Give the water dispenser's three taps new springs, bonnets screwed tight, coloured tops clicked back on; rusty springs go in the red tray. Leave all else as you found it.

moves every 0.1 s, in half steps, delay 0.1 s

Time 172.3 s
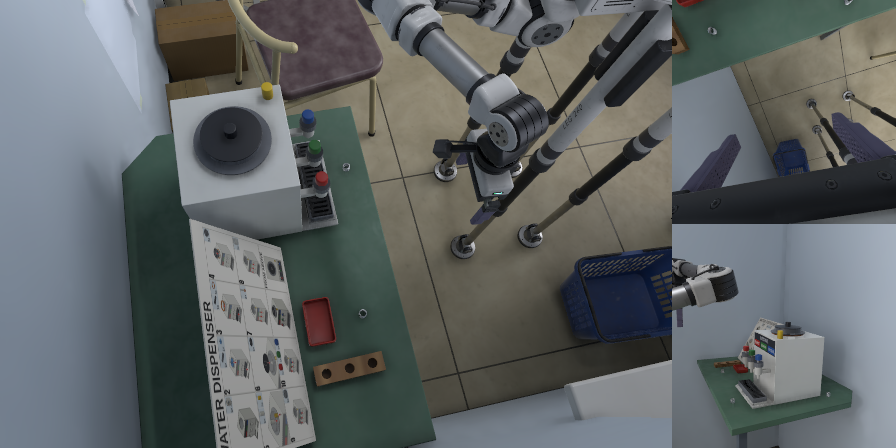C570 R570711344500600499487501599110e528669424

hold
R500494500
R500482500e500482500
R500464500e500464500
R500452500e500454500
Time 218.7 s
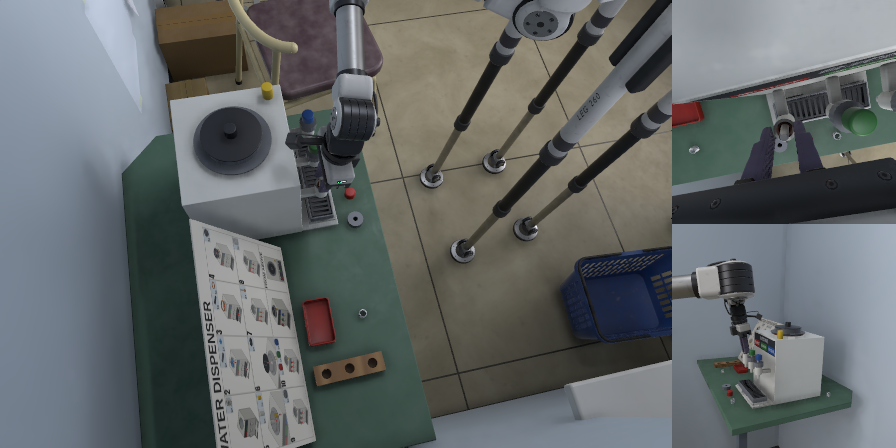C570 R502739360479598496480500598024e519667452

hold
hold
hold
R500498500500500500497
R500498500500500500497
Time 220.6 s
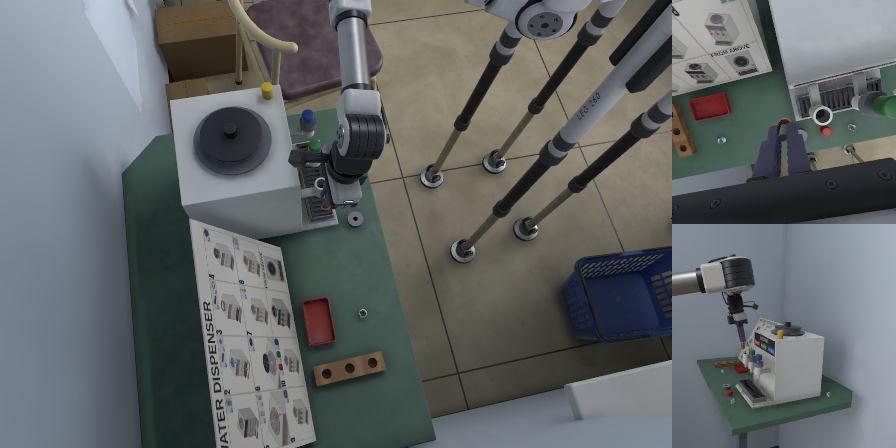C570 R505731341480598496480500598008e516665431

R520540400e501528400
R518538399
R520540400
R520540400
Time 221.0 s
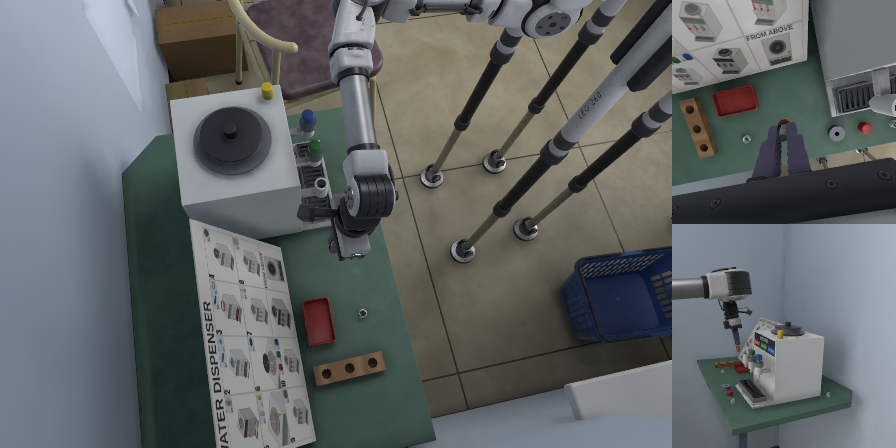C570 R509738322480598496480500598008e516670415

R520540400
R518538399
R518540399
R518540399
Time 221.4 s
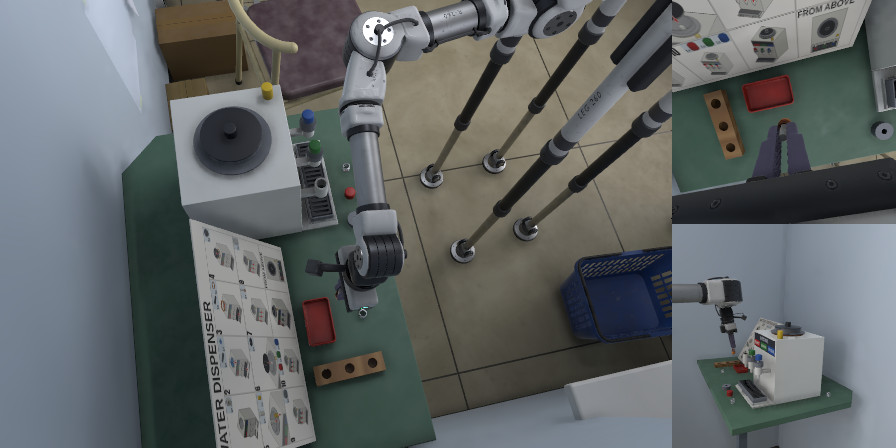C570 R513748298480598496480500598008e525678388

R519540402
R517538405
R516534409
R512526429
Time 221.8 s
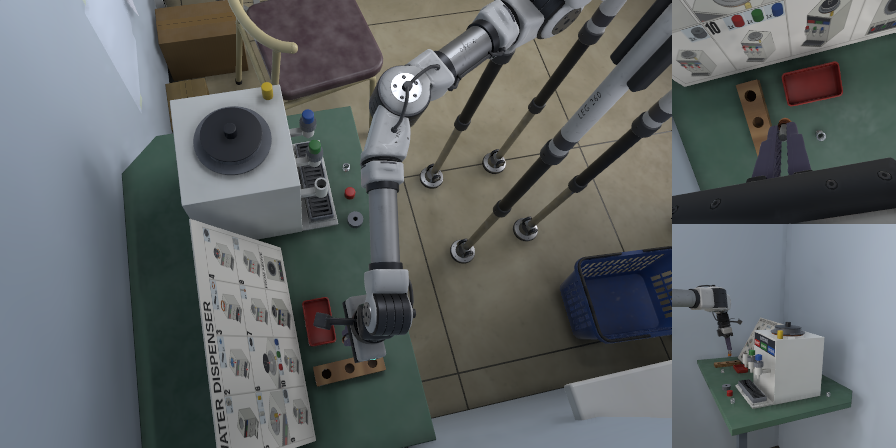C570 R517756278480598496480500598008e540685367

R508520451
R501510476
R501504492
R498498500500500500500
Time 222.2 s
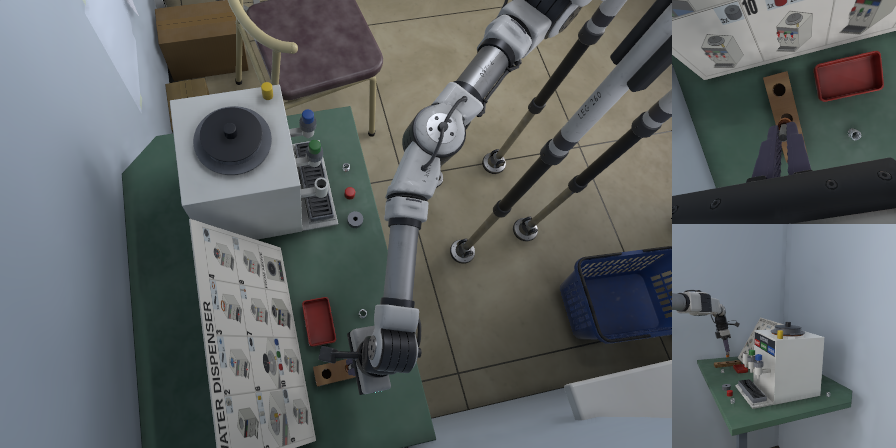C570 R519760269480598496480500598008e548688360

hold
hold
R502516500
R502530502
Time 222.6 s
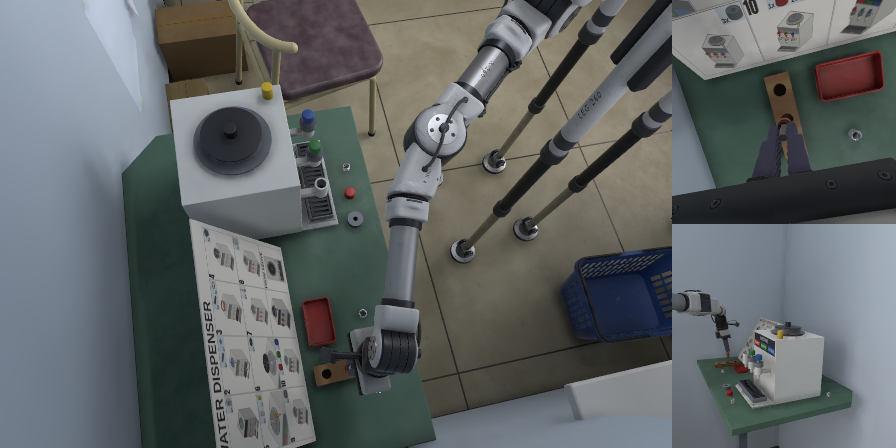C570 R519759269480598496480500598008e548688359

R502538504
R500536502
R502534502
R502528500
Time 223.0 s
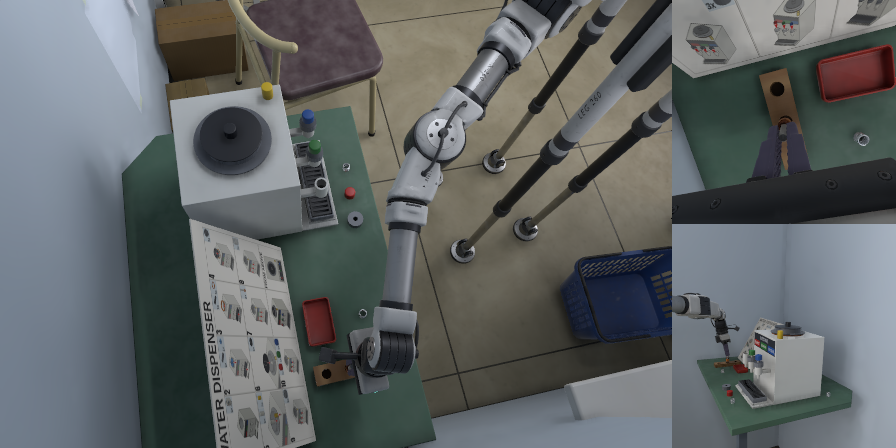C570 R519767270480598496480500598008e550693359

R500520500
R500512500500500500521
hold
hold
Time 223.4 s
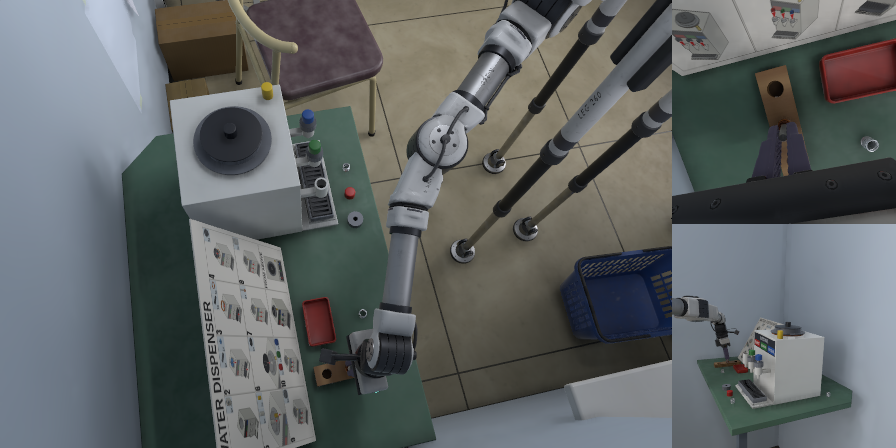C570 R519771270480598496480500598008e551694359

hold
hold
hold
hold
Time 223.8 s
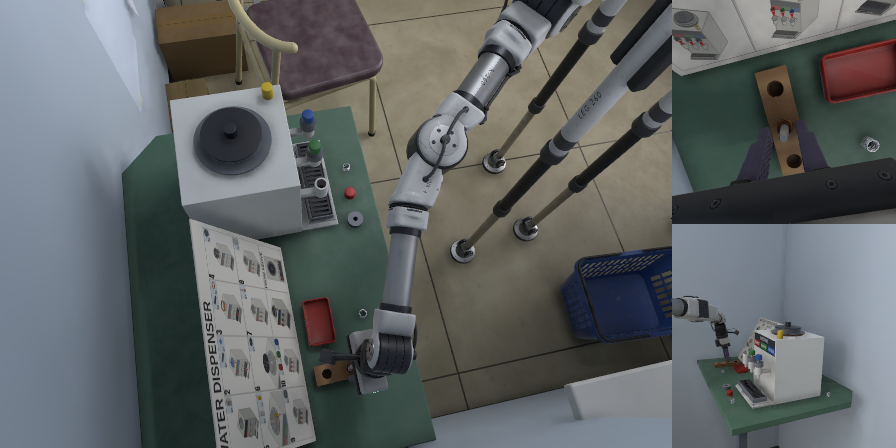C570 R519771270480598496480500598029e551694359

hold
R498514500
R496528500
R498526500
R500512500
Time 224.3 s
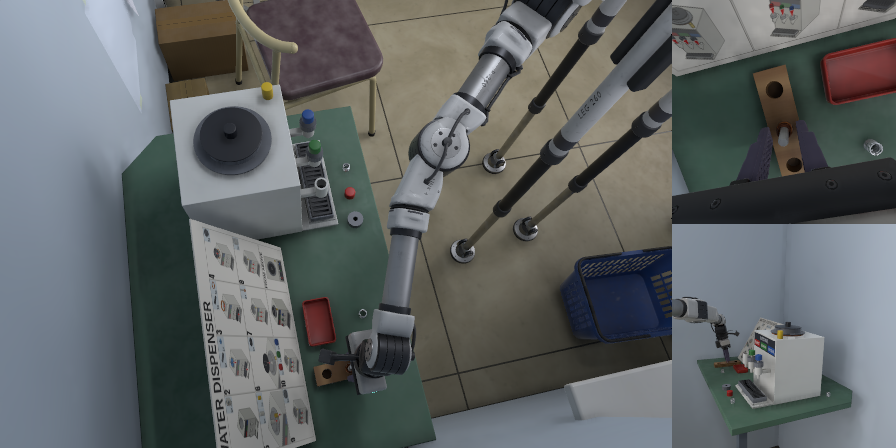C570 R519774270480598496480500598029e553697357

hold
R498502500
R498502500500500500480
R500502500
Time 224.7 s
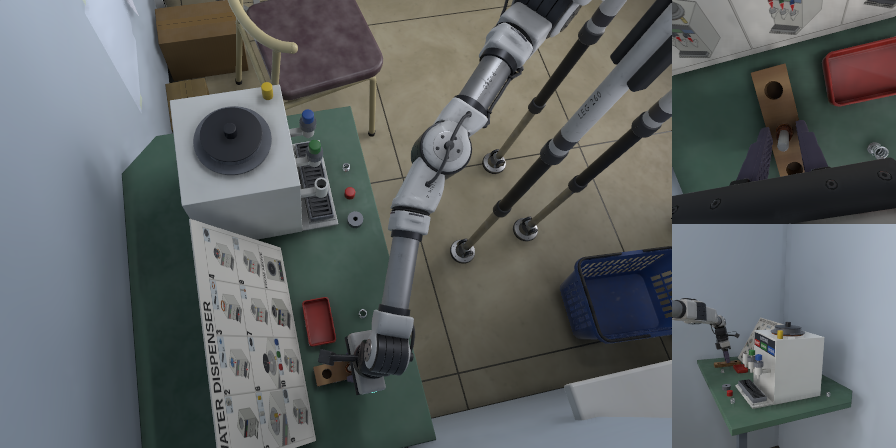C570 R519775270480598496480500598029e553697357

hold
hold
hold
hold
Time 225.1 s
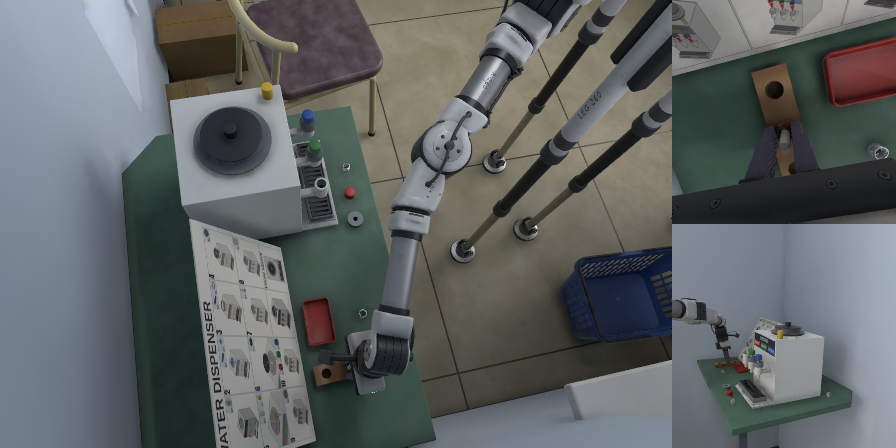C570 R519775270480598496480500598017e553697357

hold
hold
R500482500
R500464500
R498448500
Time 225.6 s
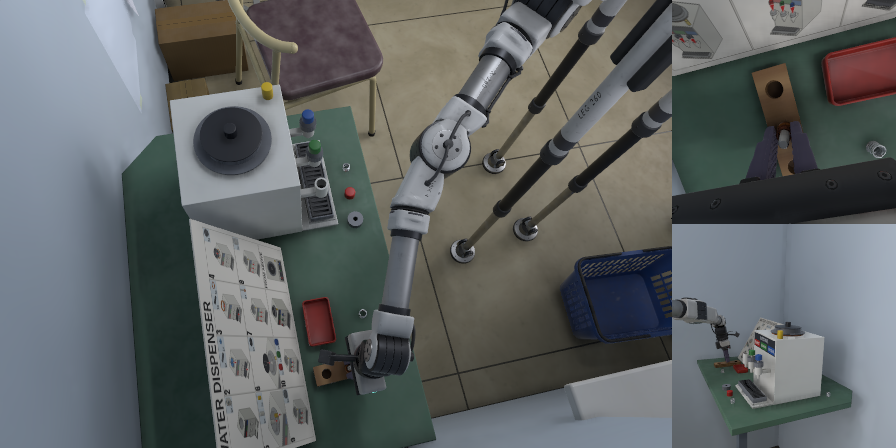C570 R519773270479598496480500598017e553696358

R502444500
R500444500
R498454504
R488478519
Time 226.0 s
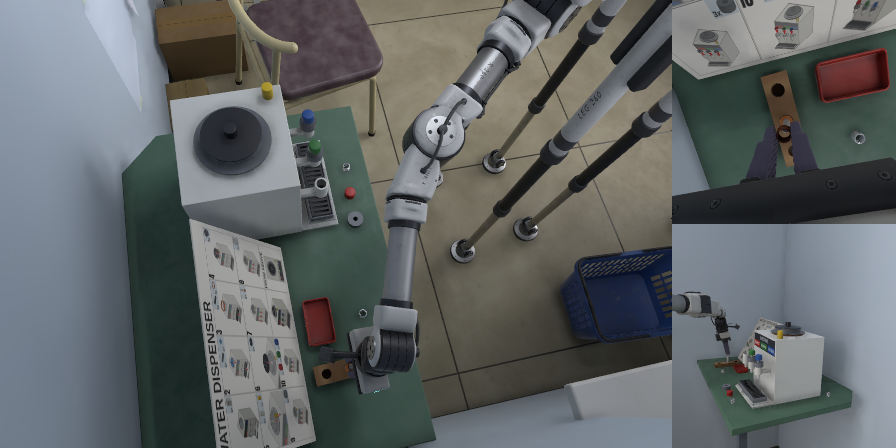C570 R519761270480598496480500598017e548690360

R476500535
R461516556500502500500
R452522571500504500500
R447526578
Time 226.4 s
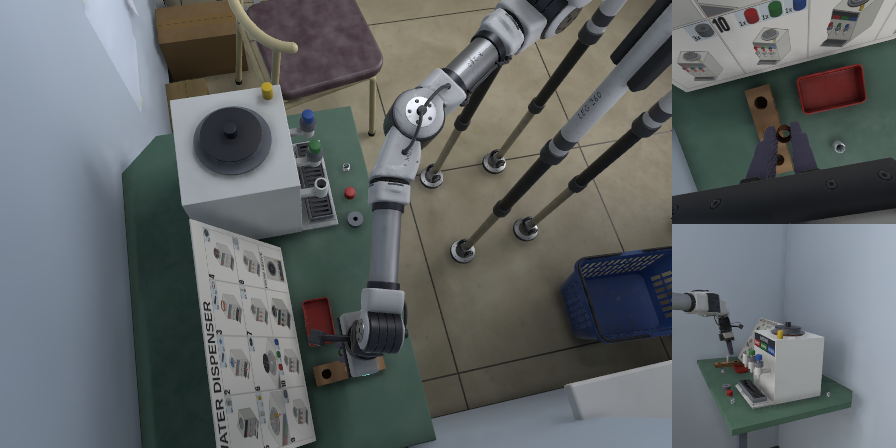C570 R511762281479598496481500598017e536688371

R451526575500504498500
R461520558
R473514539500502500500
R488506519
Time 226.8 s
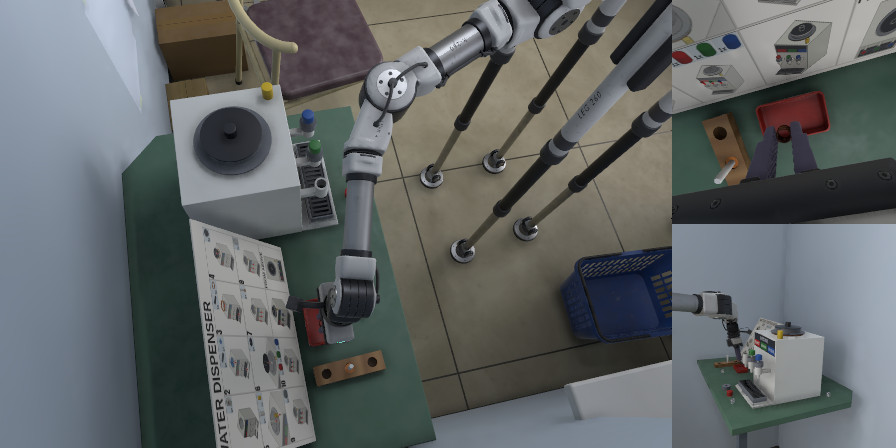C570 R503767293480598496483500599017e528688383

R495502506
hold
R500500500
R500502502
R491510511500498500500
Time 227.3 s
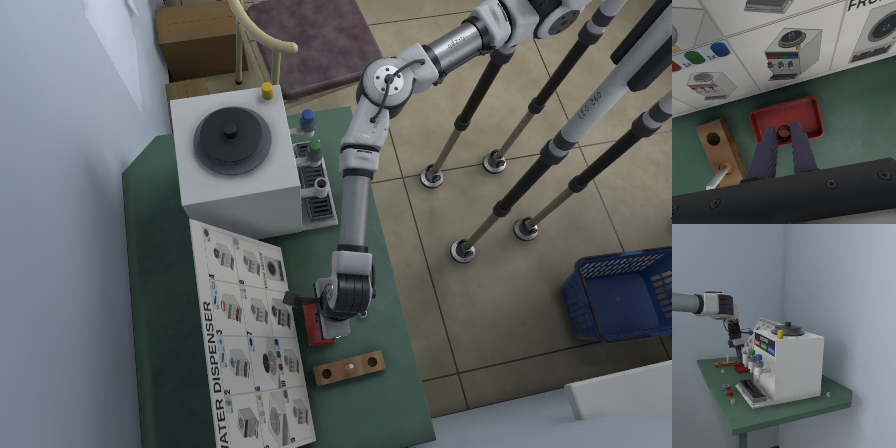C570 R502767294479598496483500599017e528688384

R484518520500496500500
R484522520
R488522515500498500500
R493522509
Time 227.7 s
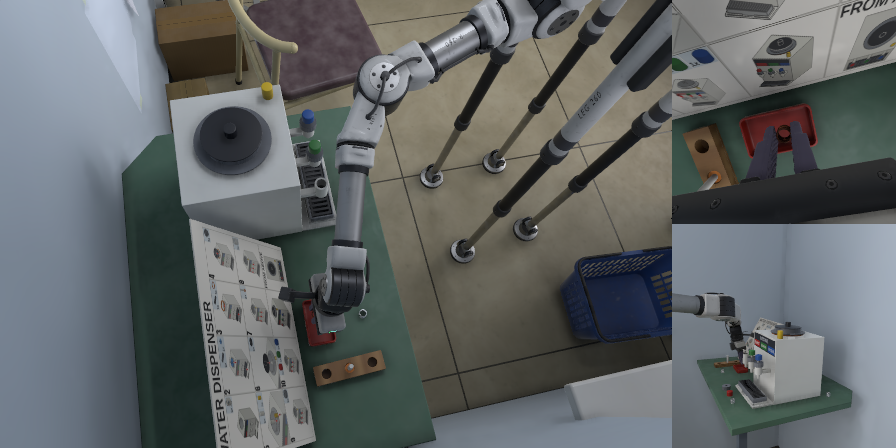C570 R499771298480598496481500598017e526690387

R498524504
R500528500
R500532498
R500524500
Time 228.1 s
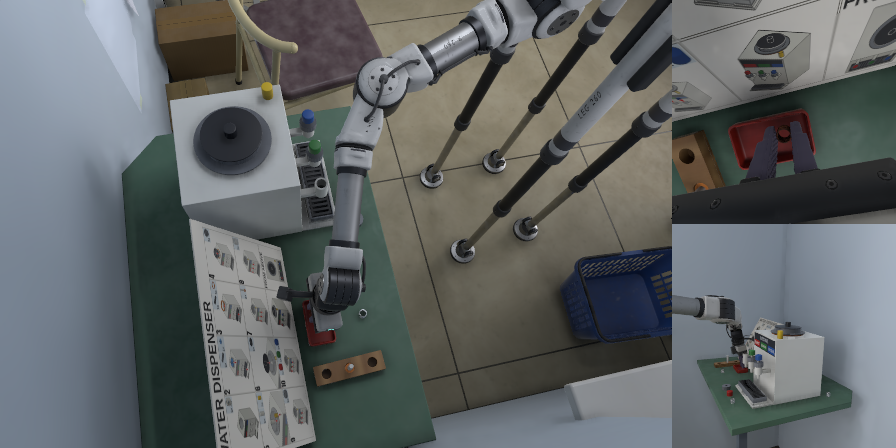C570 R499776298480598496481500598017e527694386

R500512500500500500510
R500502500500500500507
R500500500
hold
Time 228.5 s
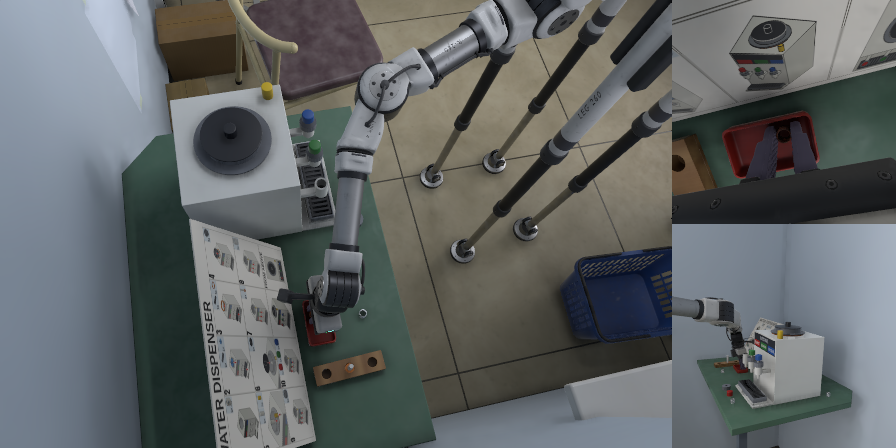C570 R498779298479598496481500598018e527694386

hold
hold
hold
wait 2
R500480502
